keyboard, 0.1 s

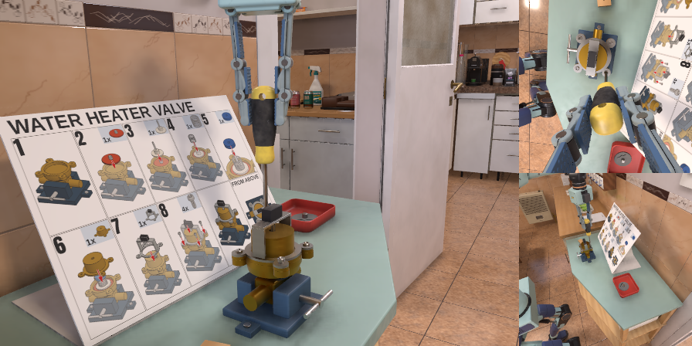R 4 53 585, 0 100 0, -98 0 18, 31. Base. Camera 1157, -1 23 97, 100 3 0

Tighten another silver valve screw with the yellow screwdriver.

> e12 x9
